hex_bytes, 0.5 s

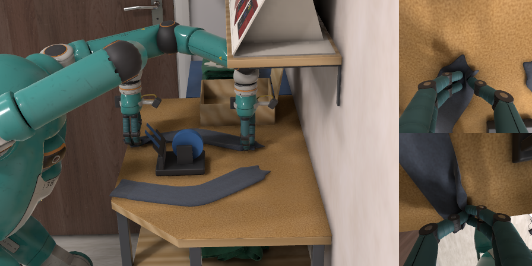R -211 760 1677, 1 100 0, -14 0 -99, 0, tips 0 -4 140, 12 7 143, -12 7 143. L 97 757 1627, 0 100 1, -16 1 -99, 9, tips 0 13 145, 12 -13 146, -12 -13 146. Base. Camera 774, -2 41 91, 100 4 0

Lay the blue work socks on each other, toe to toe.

8057A27FC800800800FFF80080E7F98007EA7F38007F27FE7FF7A27FE800800800FFF8007A27FF800858801800852802800800800
